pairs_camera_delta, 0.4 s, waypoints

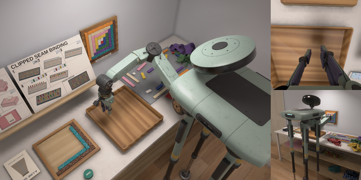R -170 123 1360, -3 67 74, -69 -55 47, 29. Base. Camera 1203, 2 -67 -74

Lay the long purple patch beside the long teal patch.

position x=+80 y=-91 z=+85 rotation rx=+0.0 ry=-0.3 rz=-0.4 | base forward=+0 left=+0 turn_left=+0.0
